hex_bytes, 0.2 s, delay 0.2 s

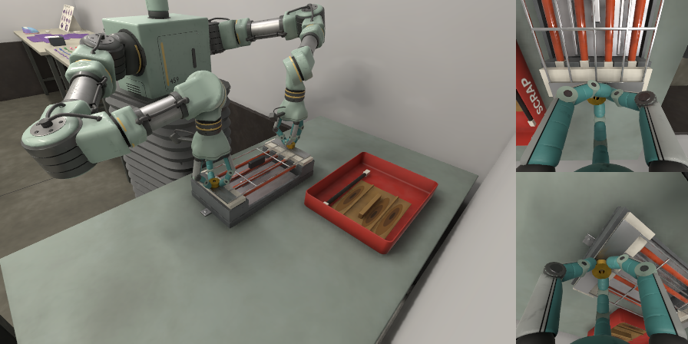R -104 431 562, 0 100 1, 66 -1 75, 21, tips 0 -18 145, 16 7 145, -16 12 146. L 118 431 784, 0 100 1, -96 -1 28, 15, tips 0 13 143, 11 12 136, -13 -12 145. Base. Camera 525, 2 58 82, 100 -3 0

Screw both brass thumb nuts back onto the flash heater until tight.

800800800800800800F418008008008008008008008008007FC7FC800800800800FFE80D8058068008008007ED80780D800800800
